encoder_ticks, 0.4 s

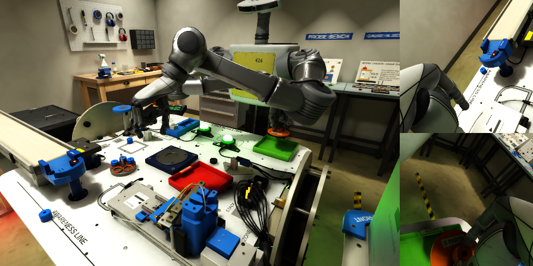R joints 80 7 -76 128 80 -60 -2, 208 208 105, 0 0 -100, -73 69 0, 10, tips 16 32 134, 17 70 135, 7 47 70, -11 45 61. L joints 72 36 -46 90 56 -81 36, 769 82 234, 1 0 -100, -92 40 -1, 26, tips 14 -22 134, 16 -80 136, 7 -47 80, -11 -44 72. Torso joints 711. Base. Camera 1055 521 450, -67 -62 -40, -68 74 0
2957,2126,1178,3509,2956,1370,2026,10,16,32,134,17,70,135,7,47,70,-11,45,61,2863,2460,1526,3074,2682,1127,2454,26,14,-22,134,16,-80,136,7,-47,80,-11,-44,72,711,0,0,2048

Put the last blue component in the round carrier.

2973,2128,1202,3513,2981,1363,2032,0,17,48,129,19,55,130,7,48,68,-11,47,60,2864,2461,1527,3076,2687,1123,2454,26,14,-22,134,16,-81,136,7,-47,80,-11,-44,71,711,0,0,2048
